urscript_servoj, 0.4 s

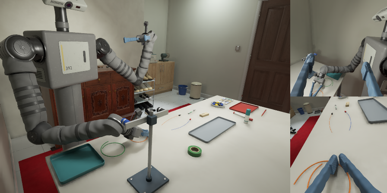R joints 16 7 -27 94 -143 78 -76, 503 88 19, 18 84 -51, 98 -20 0, 3. L joints 25 38 44 125 -83 121 -59, 286 294 500, 11 -99 -7, -99 -10 -10, 124. Camera 879 -602 481, -47 83 -31, 86 50 2
servoj([0.2755, 0.1198, -0.4707, 1.6399, -2.4934, 1.3671, -1.3279]) # right
rq_move(248) # right
servoj([0.4399, 0.6709, 0.7624, 2.1780, -1.4482, 2.1112, -1.0345]) # left
rq_move(0) # left

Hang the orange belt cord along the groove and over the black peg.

servoj([0.2289, 0.1457, -0.5532, 1.7292, -2.4741, 1.4342, -1.3879]) # right
rq_move(241) # right
